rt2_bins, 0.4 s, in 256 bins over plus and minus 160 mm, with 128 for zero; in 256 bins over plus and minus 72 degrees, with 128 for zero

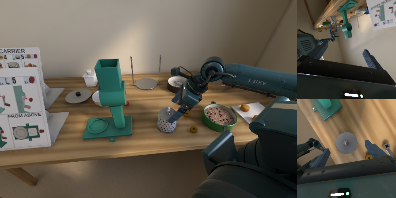R 347 -354 106, 35 29 -89, 63 -77 0, 110. L 340 299 294, 27 -94 -23, 90 16 41, 110. Base. Head -36 39. Camera 98 -50 466, 63 -46 -63, -59 -81 0

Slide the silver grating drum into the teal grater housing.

0 141 138 95 128 128 128 1 128 128 128 128 128 128 0 128 128 128 128 128
